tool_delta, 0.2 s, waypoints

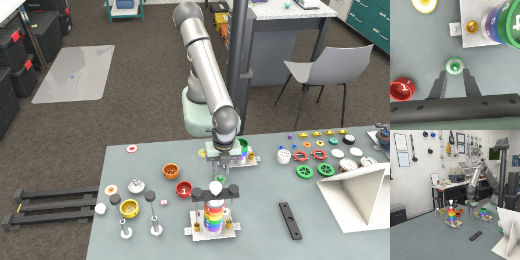R 86 737 621, 0 100 0, 100 0 10, 30. Camera 789, 0 66 75, 100 0 0

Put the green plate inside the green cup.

R500500504500500500500
